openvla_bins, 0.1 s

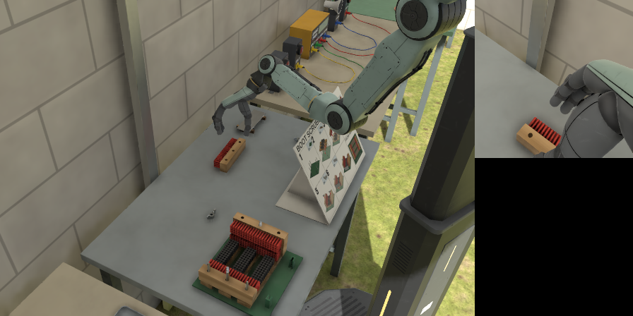R -15 -98 1657, -2 94 33, -98 -8 17, 75, tips 19 9 149, 28 104 150, 5 103 150, -16 104 145. Base. Camera 1942, 1 -78 -63

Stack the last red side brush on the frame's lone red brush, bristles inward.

126 132 143 121 140 137 167 128 128 128 128 128 128 128 128 128 128 128 128 128 128 128
